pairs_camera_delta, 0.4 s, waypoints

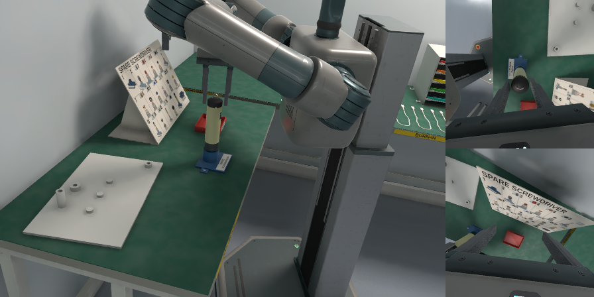R -202 -385 1413, -8 87 49, -7 -50 87, 128. L -23 -152 1235, -9 87 49, -100 -9 -2, 55. Camera 701, 8 -87 -49

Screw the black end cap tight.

R: position x=+0 y=+0 z=+0 rotation rx=+0.0 ry=+0.0 rz=+0.1 | L: position x=+0 y=+0 z=+0 rotation rx=+5.1 ry=-50.7 rz=-28.9
